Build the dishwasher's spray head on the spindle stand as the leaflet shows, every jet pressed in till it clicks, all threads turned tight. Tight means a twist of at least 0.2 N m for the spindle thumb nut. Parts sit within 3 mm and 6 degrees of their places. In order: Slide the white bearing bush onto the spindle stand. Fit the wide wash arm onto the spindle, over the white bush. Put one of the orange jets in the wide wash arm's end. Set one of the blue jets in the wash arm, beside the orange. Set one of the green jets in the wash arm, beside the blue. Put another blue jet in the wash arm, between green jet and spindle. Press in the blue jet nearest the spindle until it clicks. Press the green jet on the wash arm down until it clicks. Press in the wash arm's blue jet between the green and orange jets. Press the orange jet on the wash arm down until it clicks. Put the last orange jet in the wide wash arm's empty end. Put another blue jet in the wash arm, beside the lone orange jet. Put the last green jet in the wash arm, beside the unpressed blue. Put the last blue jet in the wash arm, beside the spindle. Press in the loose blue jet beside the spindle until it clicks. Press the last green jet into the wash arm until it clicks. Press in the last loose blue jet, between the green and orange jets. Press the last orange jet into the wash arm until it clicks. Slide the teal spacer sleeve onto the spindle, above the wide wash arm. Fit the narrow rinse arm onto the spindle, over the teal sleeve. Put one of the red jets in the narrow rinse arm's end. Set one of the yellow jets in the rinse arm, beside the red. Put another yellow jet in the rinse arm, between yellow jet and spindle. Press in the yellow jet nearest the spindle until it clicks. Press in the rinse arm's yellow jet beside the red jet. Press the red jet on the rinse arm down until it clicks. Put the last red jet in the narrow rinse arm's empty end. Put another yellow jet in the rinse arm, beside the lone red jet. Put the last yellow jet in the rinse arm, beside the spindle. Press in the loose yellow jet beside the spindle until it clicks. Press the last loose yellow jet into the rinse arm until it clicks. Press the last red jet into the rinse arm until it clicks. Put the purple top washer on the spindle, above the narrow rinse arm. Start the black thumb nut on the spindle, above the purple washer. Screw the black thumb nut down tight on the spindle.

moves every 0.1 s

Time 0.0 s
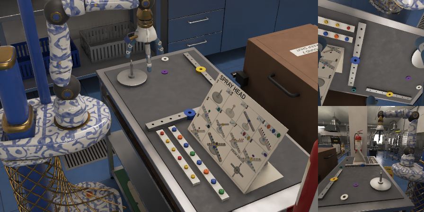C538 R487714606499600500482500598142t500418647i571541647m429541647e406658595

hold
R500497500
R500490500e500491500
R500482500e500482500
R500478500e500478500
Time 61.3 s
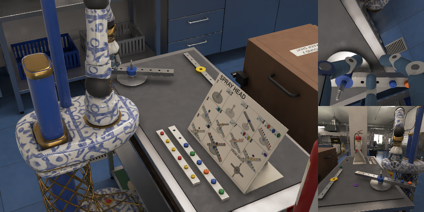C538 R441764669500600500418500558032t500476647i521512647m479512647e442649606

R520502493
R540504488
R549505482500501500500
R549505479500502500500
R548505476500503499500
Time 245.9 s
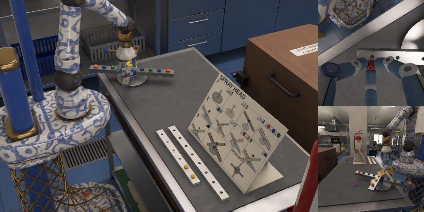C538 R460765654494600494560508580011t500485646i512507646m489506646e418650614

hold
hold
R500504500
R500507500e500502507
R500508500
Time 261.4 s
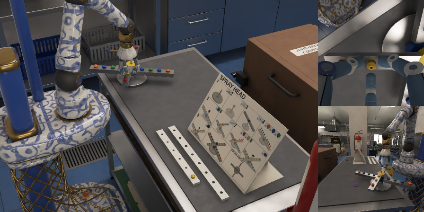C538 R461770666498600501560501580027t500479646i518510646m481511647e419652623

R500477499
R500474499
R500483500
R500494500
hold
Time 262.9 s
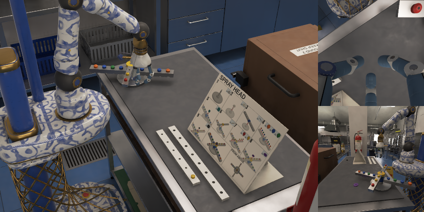C538 R480758628497600502560500580027t500479646i519510646m481511647e419648605

R523504451
R523505452
R523505453
R523506452
R523506452e524507506
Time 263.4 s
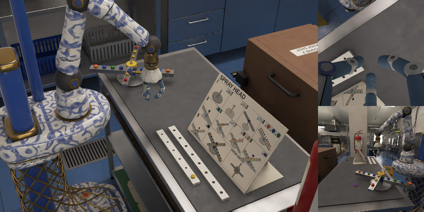C538 R492761602497600502560500580027t500479646i519510646m481511647e427650606

R523507452498500499500e527509505
R522508453e529510501
R522509452499500499500e531512497
R522510452
R522510453
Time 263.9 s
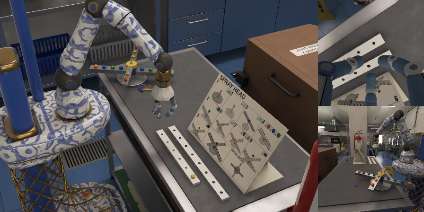C538 R504766576498600501560501580027t500479646i519510646m481511647e444657605

R522510452499500498500
R521511454
R522512453
R523513454
R523513454
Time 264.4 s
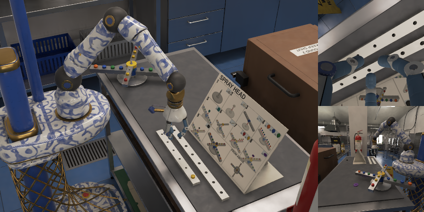C538 R516772551499600501560500580027t500479646i519510646m481511647e461668594

R522514454e527527476
R522515454
R523515455
R522515458
R520515463499500498500
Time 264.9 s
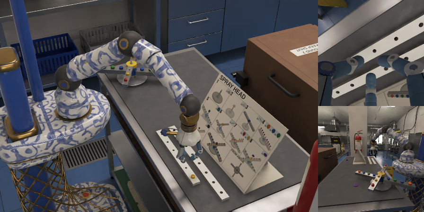C538 R527780526499600501560500580027t500479646i519510646m481511647e474684578

R518513469
R511507483
R504502496
hold
hold
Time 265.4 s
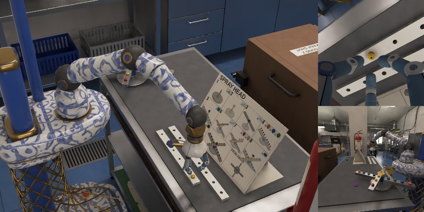C538 R532783518500600500560500580027t500479646i519510646m481511647e477692571

hold
hold
R501509500
R502518500
R502518500
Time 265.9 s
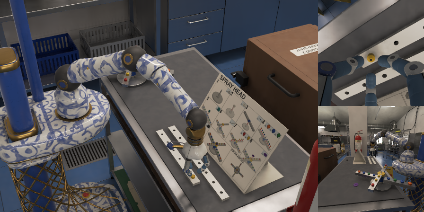C538 R532787518500600500560500580027t500479646i519510646m481511647e478694571

R500514501
R499511501
R500510500
hold
R500502500
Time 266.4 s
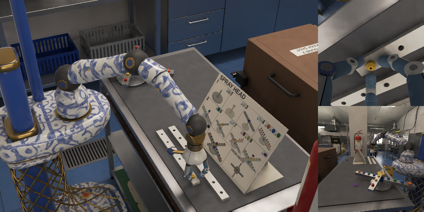C538 R532793518500600500560500580027t500479646i519510646m481511647e479697570

hold
hold
Rt500503500i498499500m503498500
Rt500505500i496498500m505497500
hold
Rt500505500i496498500m505497500
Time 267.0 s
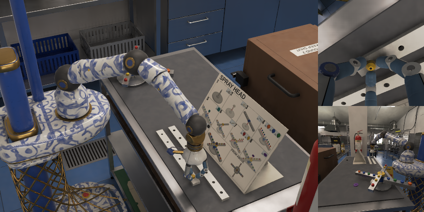C538 R532793518500600500560500580018t500483646i515509646m485508647e479697570

Rt500505500i496498500m505497500
Rt500505500i496498500m505497500
Rt500500499i498499500m501500499
R500500500t500503498i496498498m505497497
Rt500506496i492495495m509495494
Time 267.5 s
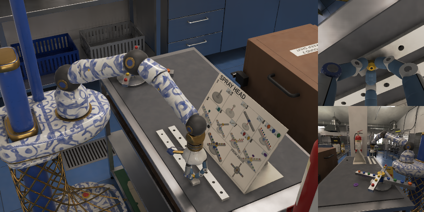C538 R532793518500600500560500580013t500486646i513507647m488507647e479697570

Rt500507497i492495495
R500499500
R500496500
R500491500i492496496
R500485500
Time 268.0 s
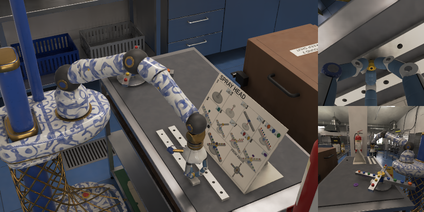C538 R532791518500600500560500580011t500487646i513507646m489506646e478696571

R500481500e498493505
R500477500
R499477501
R499486500
R500495500
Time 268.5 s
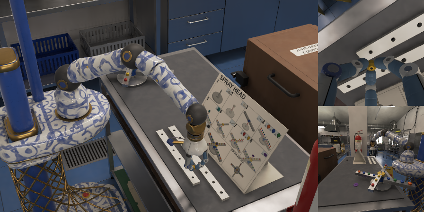C538 R532781518501600500560500580011t500487646i513507646m489506646e477691572

hold
hold
R492495517
R484490535
R480486546
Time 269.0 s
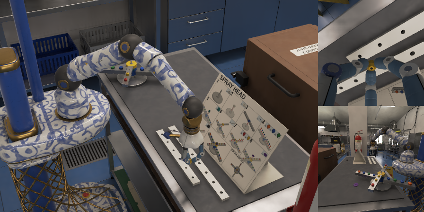C538 R528778528501600500560500580011t500487646i513507646m489506646e474685578

R479486547
R479488546
R479488547e479475531
R479488549e477477531
R480489548501500501500
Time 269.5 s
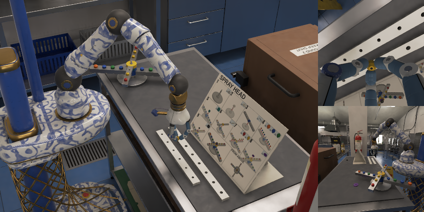C538 R517772553501600500560500580011t500487646i513507646m489506646e462668595

R479490547
R479491548
R479491549501500502500
R479491549i492495496m507495497
R479492547
